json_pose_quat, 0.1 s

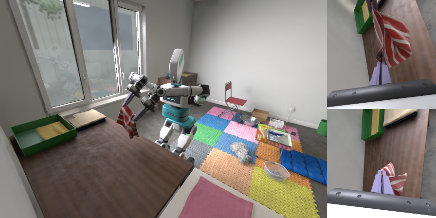R 596 -137 1051, 67 -16 -72, -72 8 -69, 4. L 649 46 1016, 62 -36 -69, -72 8 -69, 4. Base. Camera 1193 696 1478, -73 -55 -41, -61 79 3
{"right": {"position": [0.596, -0.137, 1.051], "rotation": [0.219, -0.609, 0.700, -0.302], "gripper": 0.004}, "left": {"position": [0.649, 0.046, 1.016], "rotation": [0.142, -0.573, 0.720, -0.365], "gripper": 0.004}, "base": [0.000, 0.000, 0.000]}

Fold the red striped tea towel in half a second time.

{"right": {"position": [0.591, -0.148, 1.029], "rotation": [0.218, -0.562, 0.744, -0.287], "gripper": 0.005}, "left": {"position": [0.664, 0.032, 1.005], "rotation": [0.145, -0.532, 0.758, -0.346], "gripper": 0.006}}
